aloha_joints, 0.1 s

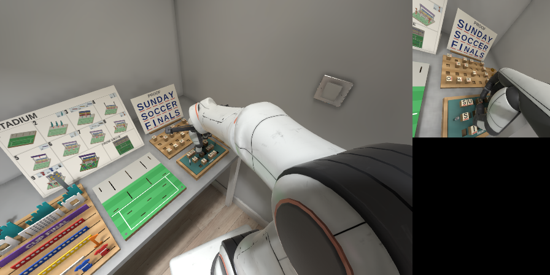R joints 5 -13 134 -20 28 12, 518 -41 70, -2 0 -100, 97 -24 -2, 5, tips 25 47 155, 26 86 157, 9 61 105, -14 57 94, -30 56 85. Torso joints 370. Camera 16 125 637, 66 -27 -70, -38 -92 0
[0.091, -0.234, 2.341, -0.353, 0.489, 0.209, 0.04, 0.025, 0.047, 0.155, 0.026, 0.086, 0.157, 0.009, 0.061, 0.105, -0.014, 0.057, 0.094, -0.030, 0.056, 0.085, 0.370]

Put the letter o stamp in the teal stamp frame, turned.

[-0.013, -0.208, 2.321, -0.651, 0.559, 0.628, 0.04, 0.025, 0.047, 0.155, 0.026, 0.085, 0.157, 0.009, 0.061, 0.105, -0.014, 0.057, 0.093, -0.030, 0.056, 0.085, 0.370]
